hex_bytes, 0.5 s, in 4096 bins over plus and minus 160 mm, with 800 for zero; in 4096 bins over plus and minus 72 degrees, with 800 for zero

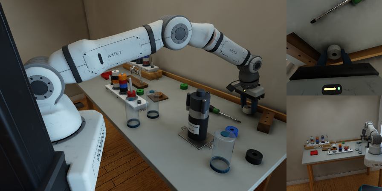R 458 436 709, 22 97 8, -32 0 95, 43. Base. Camera 465, -3 44 90, 100 6 0

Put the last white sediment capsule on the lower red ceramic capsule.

A03A1643A800800800A51800800800
